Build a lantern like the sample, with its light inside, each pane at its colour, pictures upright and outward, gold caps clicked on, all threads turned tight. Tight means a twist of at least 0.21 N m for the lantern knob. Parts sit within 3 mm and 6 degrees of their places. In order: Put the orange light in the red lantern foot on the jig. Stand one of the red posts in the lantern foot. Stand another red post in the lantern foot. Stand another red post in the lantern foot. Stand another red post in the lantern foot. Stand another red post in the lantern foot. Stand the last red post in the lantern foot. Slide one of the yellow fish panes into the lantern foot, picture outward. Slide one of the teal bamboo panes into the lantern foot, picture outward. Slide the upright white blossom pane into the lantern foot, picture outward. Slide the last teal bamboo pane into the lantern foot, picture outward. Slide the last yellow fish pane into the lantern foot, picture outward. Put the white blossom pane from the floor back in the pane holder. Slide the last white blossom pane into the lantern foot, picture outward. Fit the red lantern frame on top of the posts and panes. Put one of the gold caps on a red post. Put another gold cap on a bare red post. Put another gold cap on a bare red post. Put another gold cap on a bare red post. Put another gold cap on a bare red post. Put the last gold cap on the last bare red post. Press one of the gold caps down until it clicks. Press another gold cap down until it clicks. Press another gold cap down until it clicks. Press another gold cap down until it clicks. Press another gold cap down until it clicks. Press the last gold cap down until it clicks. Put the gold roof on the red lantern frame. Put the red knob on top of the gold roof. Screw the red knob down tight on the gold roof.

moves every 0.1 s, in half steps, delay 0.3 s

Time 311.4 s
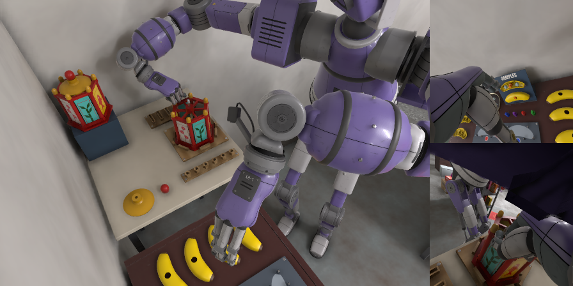C549 R450679455524597509584484448000t535565602i521542563m505541562r490538557e475621497 L495632311499600500558500581096t515512623i521394624m504394625r487393622e583600321

R501484503e499492502
R501466481
R501456451m501500500r500500499
R501472431m500501498
R500496426
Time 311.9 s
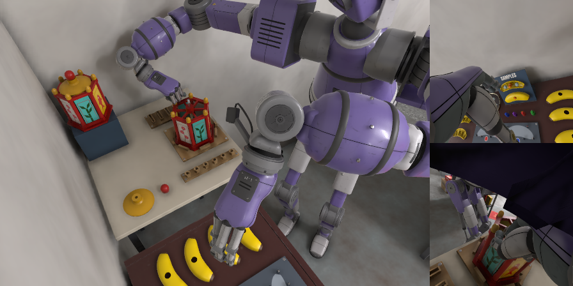C549 R450678455524597510584485447000t535565602i521542563m505540565r490537560e475621498 L494632311500600500558500581096t515512623i521394624m504394625r487393622e583600321

R498518447
R499526476
R501530498
R501530503
R498530504
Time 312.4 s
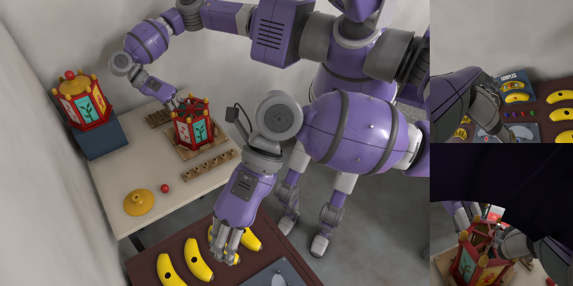C549 R450674440525596512584485447000t535565602i521542563m505540564r490537559e469617490 L494632311500600500558500582096t515512623i521394624m504394625r487393622e583600321

R498528506
R499530508
Rr501501502
Rm500499503
hold
